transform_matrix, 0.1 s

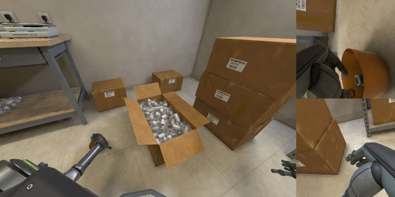R 626 -567 324, 51 59 -63, 67 -73 -15, 114, tips 18 -13 147, 25 124 148, 5 125 149, -15 125 145, -33 123 122. L 425 699 73, -35 61 -71, -87 -50 0, 21, tips 18 -29 148, 18 -83 149, 8 -52 88, -11 -48 78, -26 -47 71. Camera 134 32 955, 76 31 -57, 37 -93 0
right matrix: 0.547 0.666 0.507 0.626 0.340 -0.730 0.593 -0.567 0.765 -0.152 -0.626 0.324; gripper: 0.114; thumb: 0.018 -0.013 0.147; index: 0.025 0.124 0.148; middle: 0.005 0.125 0.149; ring: -0.015 0.125 0.145; little: -0.033 0.123 0.122
left matrix: 0.354 -0.867 -0.350 0.425 -0.615 -0.498 0.611 0.699 -0.705 -0.001 -0.710 0.073; gripper: 0.021; thumb: 0.018 -0.029 0.148; index: 0.018 -0.083 0.149; middle: 0.008 -0.052 0.088; ring: -0.011 -0.048 0.078; little: -0.026 -0.047 0.071

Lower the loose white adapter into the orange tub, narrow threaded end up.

right matrix: 0.547 0.666 0.507 0.626 0.341 -0.730 0.592 -0.567 0.765 -0.151 -0.626 0.324
left matrix: 0.354 -0.867 -0.352 0.426 -0.615 -0.499 0.611 0.699 -0.705 0.000 -0.709 0.123; thumb: 0.018 -0.028 0.148; index: 0.018 -0.082 0.149; middle: 0.007 -0.052 0.089; ring: -0.012 -0.048 0.077; little: -0.025 -0.047 0.071
